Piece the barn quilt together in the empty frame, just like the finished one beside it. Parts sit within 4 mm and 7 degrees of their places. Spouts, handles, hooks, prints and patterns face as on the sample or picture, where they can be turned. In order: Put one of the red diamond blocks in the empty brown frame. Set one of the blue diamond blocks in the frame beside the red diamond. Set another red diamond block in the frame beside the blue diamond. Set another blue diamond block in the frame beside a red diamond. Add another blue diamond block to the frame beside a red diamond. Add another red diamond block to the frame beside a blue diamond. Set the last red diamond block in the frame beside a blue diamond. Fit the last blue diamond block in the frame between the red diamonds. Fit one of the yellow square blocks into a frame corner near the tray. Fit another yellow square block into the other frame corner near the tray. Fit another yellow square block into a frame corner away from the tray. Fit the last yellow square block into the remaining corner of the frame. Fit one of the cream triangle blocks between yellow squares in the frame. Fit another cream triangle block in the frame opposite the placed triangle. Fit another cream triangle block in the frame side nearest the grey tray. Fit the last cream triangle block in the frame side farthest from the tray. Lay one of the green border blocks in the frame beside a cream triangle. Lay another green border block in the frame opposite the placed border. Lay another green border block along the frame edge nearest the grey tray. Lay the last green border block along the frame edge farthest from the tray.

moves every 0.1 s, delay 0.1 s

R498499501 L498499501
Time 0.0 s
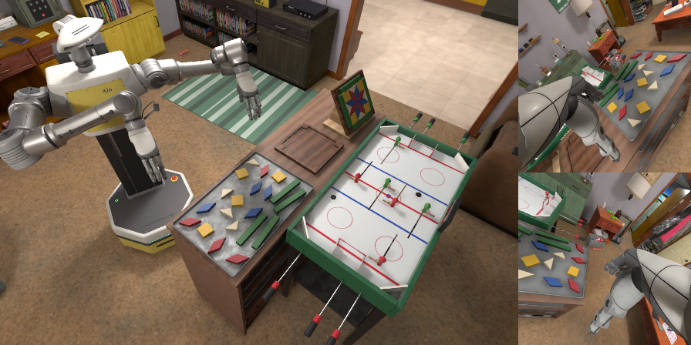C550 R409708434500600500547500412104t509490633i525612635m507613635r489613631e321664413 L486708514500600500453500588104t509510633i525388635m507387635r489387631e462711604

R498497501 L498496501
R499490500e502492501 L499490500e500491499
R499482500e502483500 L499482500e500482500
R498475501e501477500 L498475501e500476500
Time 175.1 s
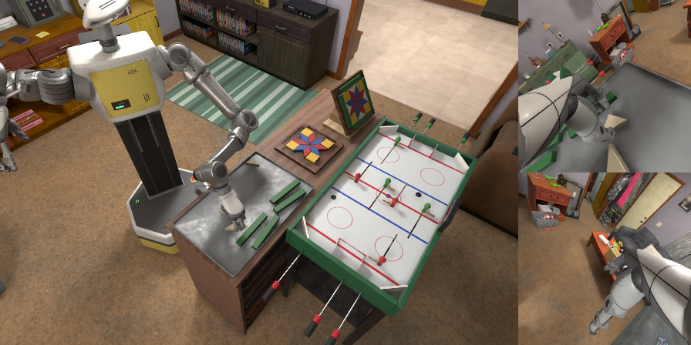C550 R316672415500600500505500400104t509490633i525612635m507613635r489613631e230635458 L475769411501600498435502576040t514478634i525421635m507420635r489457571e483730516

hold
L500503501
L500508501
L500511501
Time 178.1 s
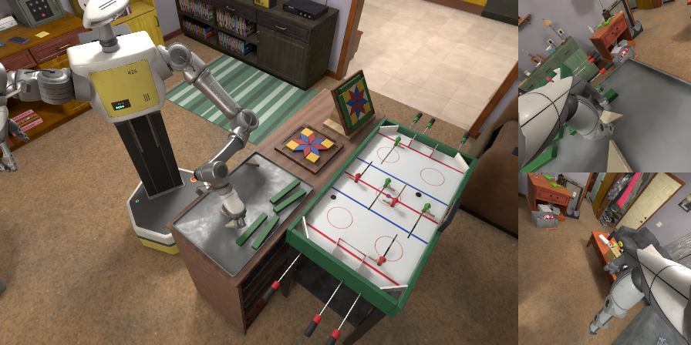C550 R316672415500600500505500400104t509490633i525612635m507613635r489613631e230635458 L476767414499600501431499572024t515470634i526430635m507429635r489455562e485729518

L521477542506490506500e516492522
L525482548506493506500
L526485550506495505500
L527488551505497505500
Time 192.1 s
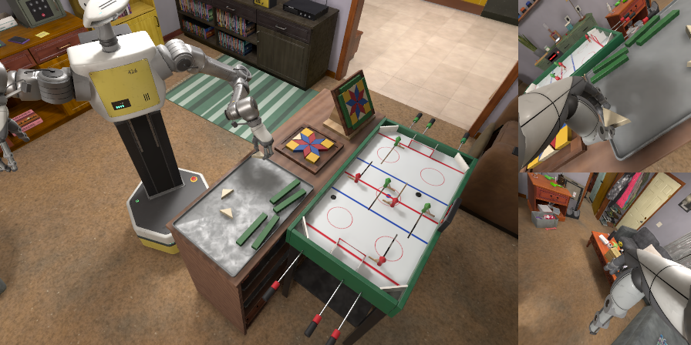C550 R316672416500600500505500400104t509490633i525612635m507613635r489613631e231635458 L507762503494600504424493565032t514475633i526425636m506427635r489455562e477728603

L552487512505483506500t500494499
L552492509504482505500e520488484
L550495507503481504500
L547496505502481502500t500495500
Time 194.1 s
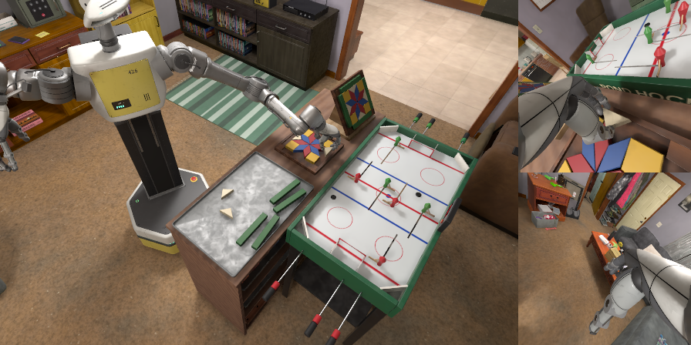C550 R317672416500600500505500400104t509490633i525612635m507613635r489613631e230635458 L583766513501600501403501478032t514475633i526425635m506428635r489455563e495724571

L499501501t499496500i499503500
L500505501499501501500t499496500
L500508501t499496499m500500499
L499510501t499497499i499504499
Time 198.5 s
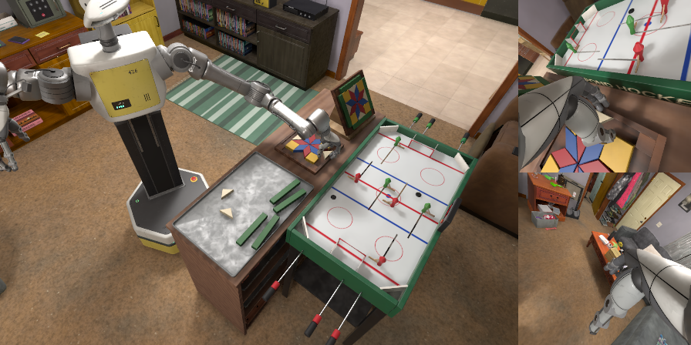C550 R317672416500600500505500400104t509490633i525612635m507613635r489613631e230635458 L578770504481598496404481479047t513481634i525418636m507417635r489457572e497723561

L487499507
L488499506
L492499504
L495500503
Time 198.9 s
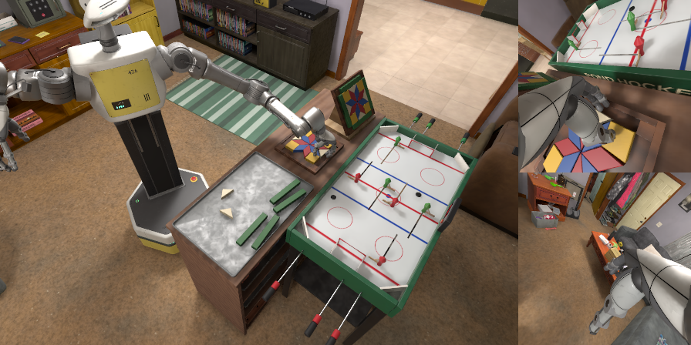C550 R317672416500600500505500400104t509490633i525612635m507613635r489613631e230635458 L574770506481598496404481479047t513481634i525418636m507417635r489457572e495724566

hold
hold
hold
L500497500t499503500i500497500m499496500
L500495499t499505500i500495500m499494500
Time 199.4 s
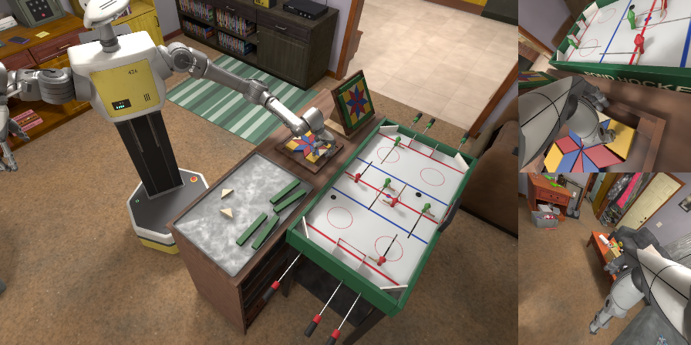C550 R317672416500600500505500400104t509490633i525612635m507613635r489613631e230635458 L574770506481598496404481479047t513481634i525417636m507417635r489457572e495724566

L498489498500501499500
L494481495501502499500m500498500
L486473490501504497500i500499500
L478468484501507495500
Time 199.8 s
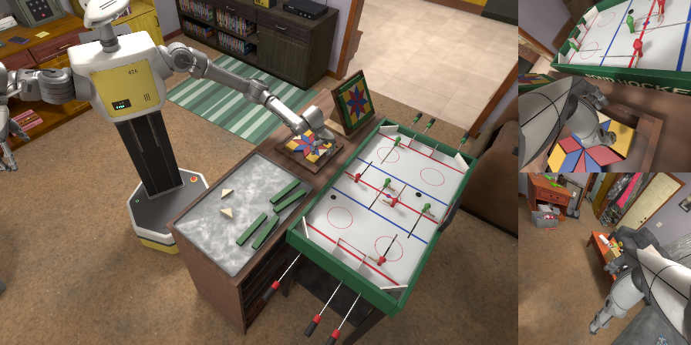C550 R317672416500600500505500400104t509490633i525612635m507613635r489613631e230635458 L572765504482598497404482481057t513486634i526413635m506412636r489457572e496723566

L471467478501509494500
L466468473500511493500
L461472470500512492500
L459478469500512492500e499502497
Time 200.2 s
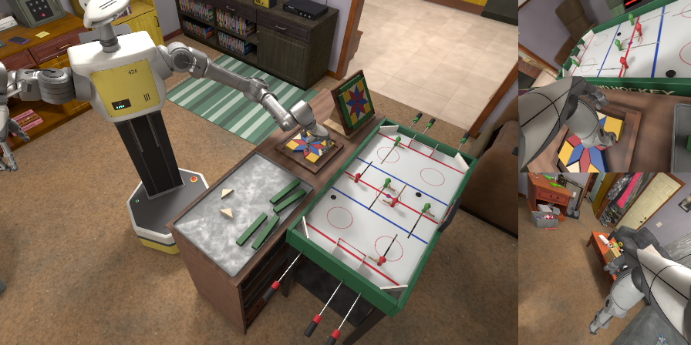C550 R317672416500600500505500400104t509490633i525612635m507613635r489613631e230635458 L561752494493600499400493494057t513486634i526412636m506412636r489457572e495724568

L457485468500512492500e498504495
L456491467499513491500e497507493
L455498467499513491500
L455504468498513492500
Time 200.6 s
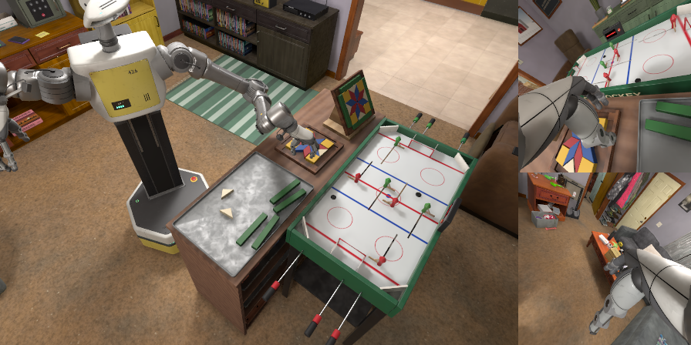C550 R317672416500600500505500400104t509490633i525612635m507613635r489613631e230635458 L544746481506600499401506512058t513486634i526412635m506412636r489457572e494727565

L455509468498513493500
L455512469498514494500e491513491
L456512470498515495500e492511492
L457512471498517496500e492510493
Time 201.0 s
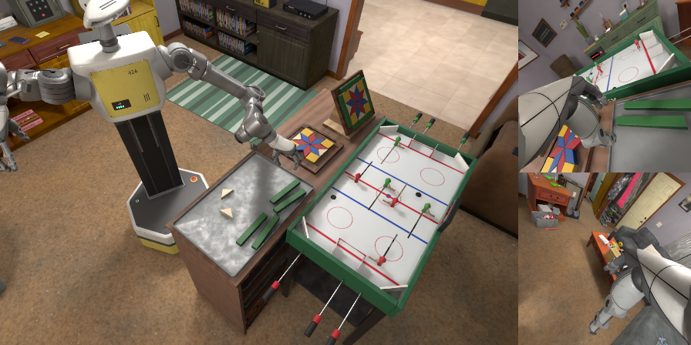C550 R316672415500600500505500400104t509490633i525612635m507613635r489613631e230635458 L525750467517598495406517531058t513486634i526412635m506412636r489457572e490732561

L459512473498518499500e493509493
L461511474500519501500e496506492
L462511475501519503500e498504489
L463511476502518504500e499502487
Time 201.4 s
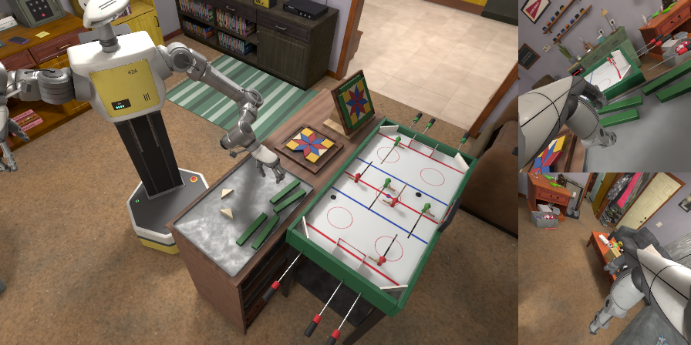C550 R316672416500600500505500400104t509490633i525612635m507613635r489613631e230635458 L508755454517598490418519554058t513486634i526412636m506412636r489457572e488735557

L463510475503518505500
L461510473503518505500
L460510472504518505500
L460510472504518505500
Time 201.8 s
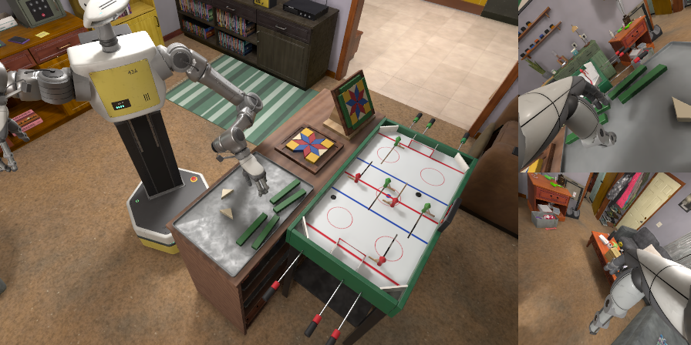C550 R316672416500600500505500400104t509490633i525612635m507613635r489613631e230635458 L492760443509599492434512574058t513486634i526412636m506412636r489457572e487736549

L461510472504517504500
L463510474504516503500e497499472
L469510478503513502500e497498476
L476509483502511502500
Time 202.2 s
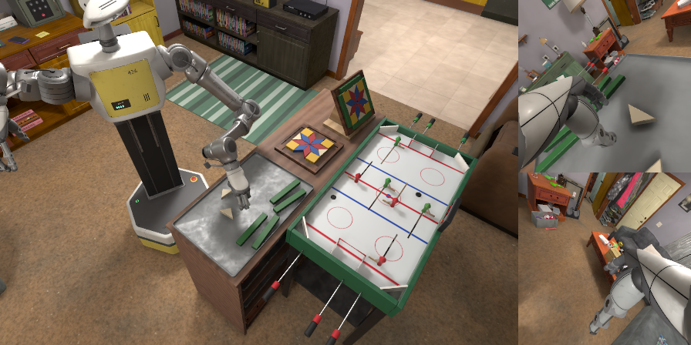C550 R316672415500600500505500400104t509490633i525612635m507613635r489613631e230635458 L476764431503600497453504588058t513486634i526412635m506412636r489457572e486736537

L485509490501507502500
L491508495500504501500
hold
hold
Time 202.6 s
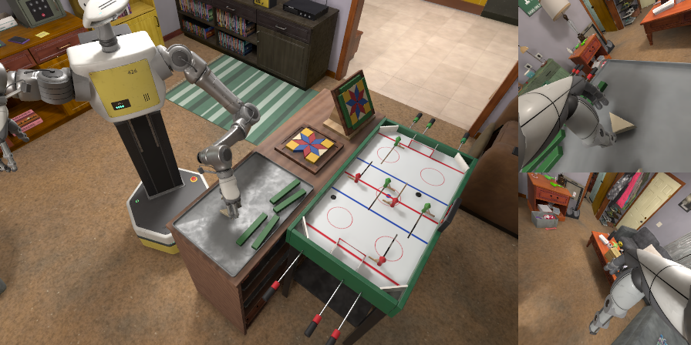C550 R316672415500600500505500400104t509490633i525612635m507613635r489613631e230634458 L469768427501600499461502592058t513486634i526412635m506412636r489457572e484737534

hold
L500500501
hold
L500504501
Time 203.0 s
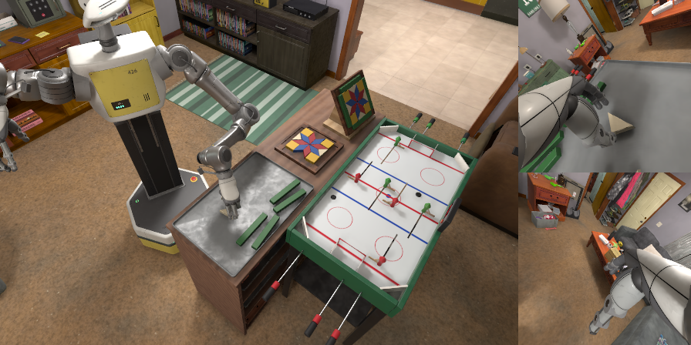C550 R316672415500600500505500400104t509490633i525612635m507613635r489613631e230634458 L469769427501600498461502592058t513486634i526412636m506412636r489457572e484737534

L500508501
L500511501
L501511501
L501509501
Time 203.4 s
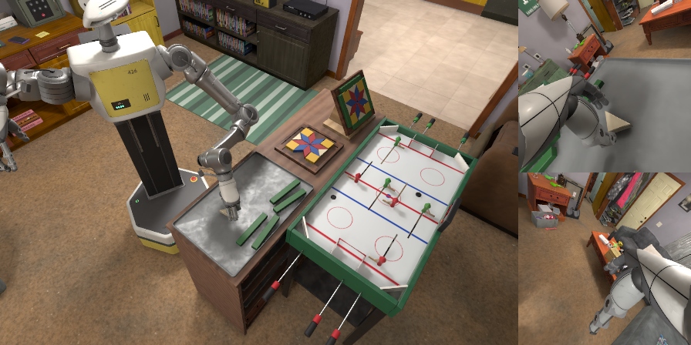C550 R316672415500600500505500400104t509490633i525612635m507613635r489613631e230634458 L469773427501600499461502592058t513486634i526412636m506412636r489457572e483738535

L500506501
L500503501
hold
hold
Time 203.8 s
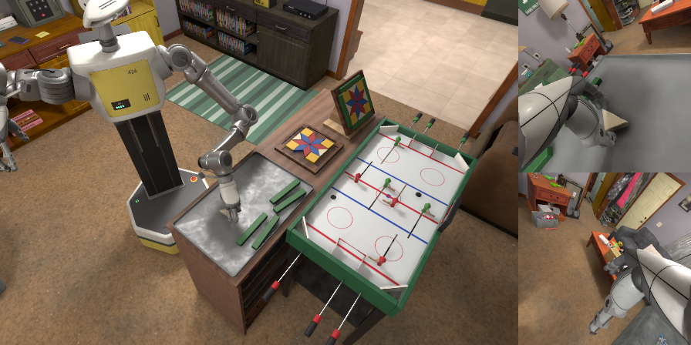C550 R316672415500600500505500400104t509490633i525612635m507613635r489613631e230634458 L470775427501600498461502592058t513486634i526412635m506412636r489457572e482739536

hold
hold
hold
L501499502
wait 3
Lt501496500i500503500m500504500
Lt501493500i500507500m500507500
Lt502490500i500510500m500510500
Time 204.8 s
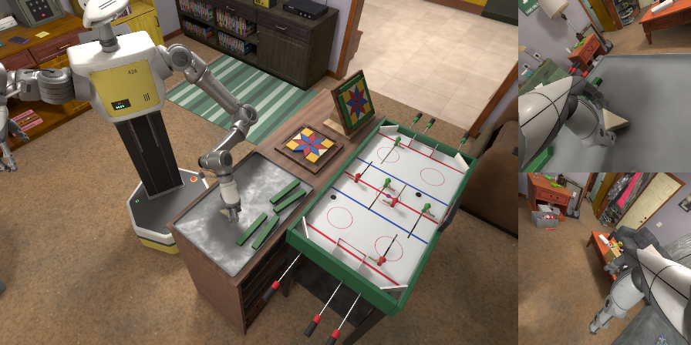C550 R316672415500600500505500400104t509490633i525612635m507613635r489613631e230634458 L470775427501600498461502592054t513484634i526414636m506414636r489457572e482739536

Lt502490500i500511500m500510500
Lt500498500i500501500m500502500r500500499
Lt500495499i500502499m500502499r500500497
Lt500495499
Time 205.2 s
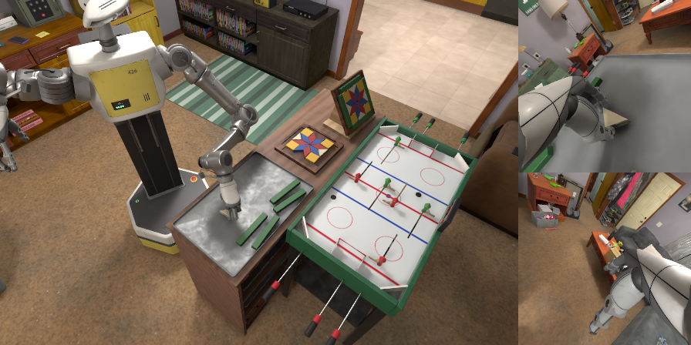C550 R316672415500600500505500400104t509490633i525612635m507613635r489613631e230634458 L470775427501600498461502592038t514477634i526422636m506422636r489457571e483739536

Lt500494499i500504499m500503499r500500497
Lt500495500r500500497
Lt500495500i499504500m500503500r500500497
Li499505500r500499497
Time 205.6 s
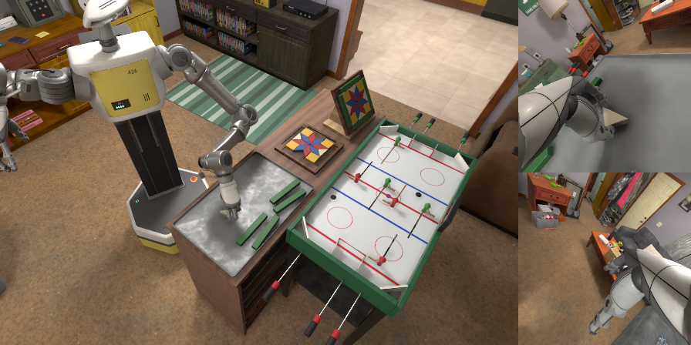C550 R316672415500600500505500400104t509490633i525612635m507613635r489613631e230634458 L470775427501600498461502592034t514474634i526423635m506425635r489457566e483739536

Lt500494499i499506500m500503500r500499497
Lt500493498i499506499r500499497
Lt500493499i499506499m500503499r500499498
Lt500493499r500499498
hold
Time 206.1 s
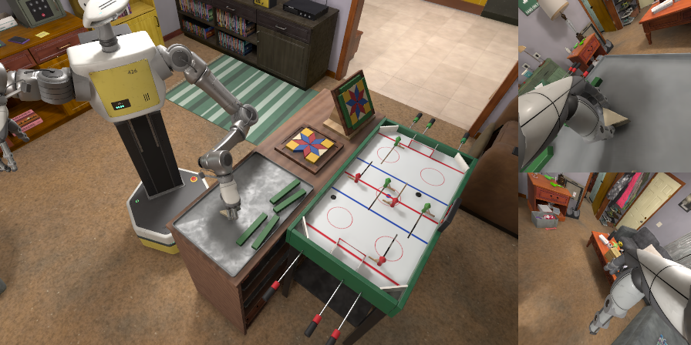C550 R316672415500600500505500400104t509490633i525612635m507613635r489613631e230634458 L470775427501600498461502592033t514474634i526424636m506426635r489455563e483739536

Lt500492499
hold
Lt500492499
L500500501t500493499
Lt500493498
Lt500492498
Lt500492499
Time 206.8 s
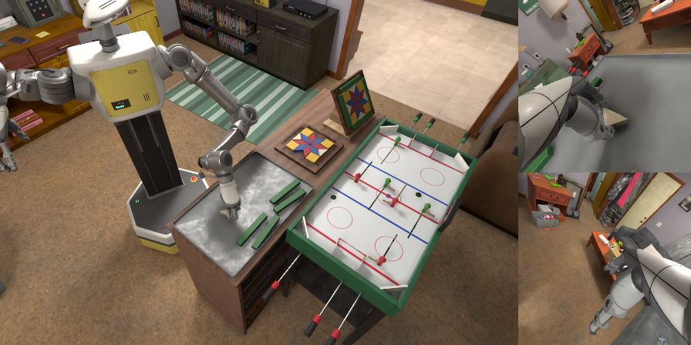C550 R316672415500600500505500400104t509490633i525612635m507613635r489613631e230634458 L470775427501600498461502592033t514474634i526424636m506426635r489455562e482739536

L500501501t500493499
Lt500493499
Lt500493499
Lt500492499
L500499501t500492498
L501491502501499501500t500493498
L502481504501497501500t500493499
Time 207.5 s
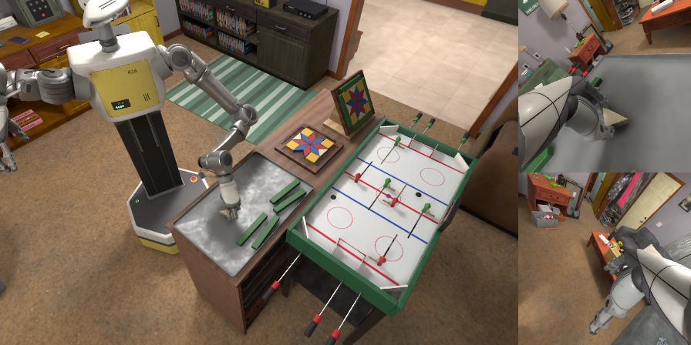C550 R316672415500600500505500400104t509490633i525612635m507613635r489613631e230634458 L470774427500600499461501592033t514474634i526424636m506426635r489455562e483739535

L506471510503493501500t500493499
L510466517505490502500t500492499
L518465526508488504500t500492498
L525467533509489505500t500492498e519480507
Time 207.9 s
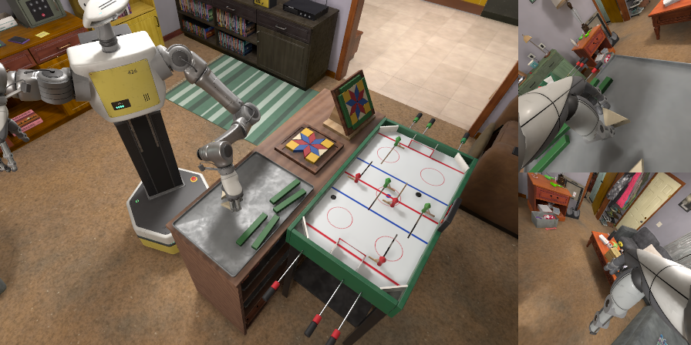C550 R316672415500600500505500400104t509490633i525612635m507613635r489613631e230634458 L474761434497600505449494586033t514474634i526424636m506426635r489455562e486735535

L531472537509494506500t500493499
L535477539509499505500t499493499
L537483541508504504500t499492499
L539487541506507503500t499492498
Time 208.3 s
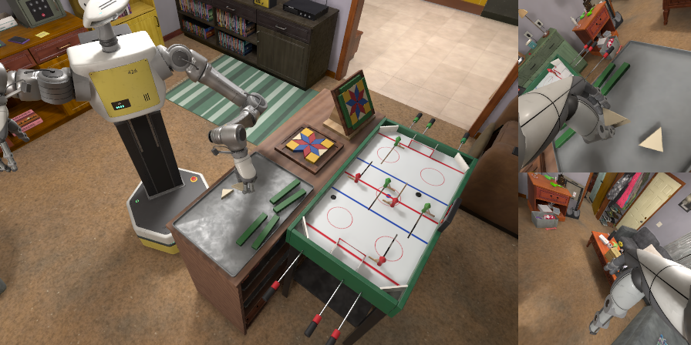C550 R316672415500600500505500400104t509490633i525612635m507613635r489613631e230634458 L487752450489598517448480583033t514474634i526424636m506427635r489455561e495726546

L540491541504509502500t499492498
L540494540503511501500t499492498
L540497540501511500500t499493499
L540499539498511500500t499493499
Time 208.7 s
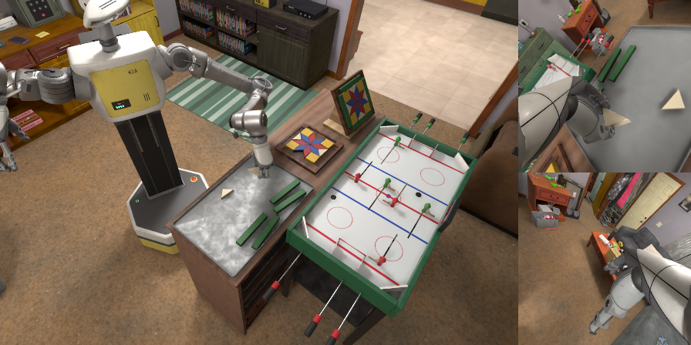C550 R316672416500600500505500400104t509490633i525612635m507613635r489613631e230634458 L504749467491597522461476589033t514474634i526424636m506427635r489455561e501715564

L541502540496511499500t499492499
L541505540493510497500t499492498
L541508539492507497500t499492498
L541511537492505497500t499492498e487497539
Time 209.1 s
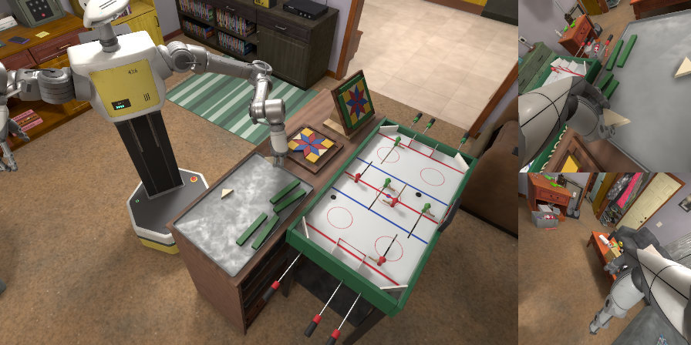C550 R317672416500600500505500400104t509490633i525612635m507613635r489613631e230634458 L521751483496599514474485595033t514474634i526424636m506427635r489455561e498709585

L541514535492504498500t499493499
L540517534493502498500t499493499
L539517533494501498500t499492499
L536517531495501498500t499492498m501501500
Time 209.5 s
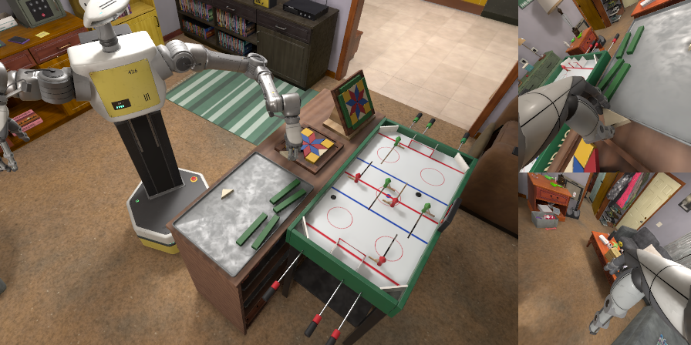C550 R317672416500600500505500400104t509490633i525612635m507613635r489613631e230635458 L539758497499600504477496597033t514474634i526424636m506427635r489455561e493709597

L530516526496500498500t499492498
L523515520497500499500t499492498
L514513512498500499500t499493499
L507510507t499493499
